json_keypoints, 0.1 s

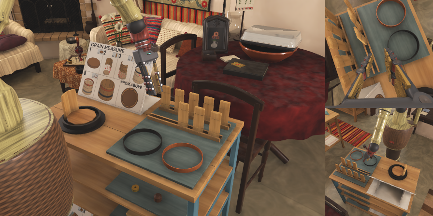R 644 -128 199, -12 -39 -91, -95 30 0, 32. Base. Camera -274 -741 766, 72 46 -51, 53 -85 -1
{"arm": {"points": [658.8, -80.7, 308.1, 668.7, -135.3, 198.6, 619.3, -119.7, 198.6]}, "base": [0.0, 0.0, 0.000]}

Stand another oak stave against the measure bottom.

{"arm": {"points": [674.7, -132.6, 306.2, 691.6, -186.4, 197.1, 640.7, -177.0, 196.9]}, "base": [0.0, 0.1, 0.000]}
